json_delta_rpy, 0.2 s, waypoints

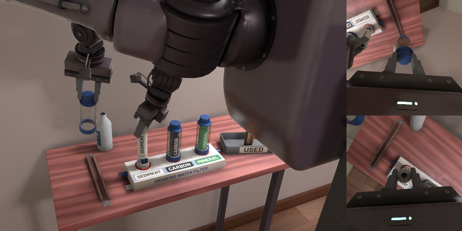R 520 134 169, 31 25 -92, 63 -78 0, 30. L 525 281 311, 32 4 -95, 38 91 17, 32. Base. Camera -275 414 696, 78 -38 -49, -42 -91 4

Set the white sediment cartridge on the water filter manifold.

{"right": {"position": {"x": 0.7, "y": -1.0, "z": -5.0}, "rotation": {"roll": 0.1, "pitch": -0.1, "yaw": 0.0}, "grip": 0.00}, "left": {"position": {"x": 0.0, "y": 0.0, "z": 0.3}, "grip": 0.00}, "base": {"forward": 0.1, "left": 0.1, "turn_left": 0.0}}
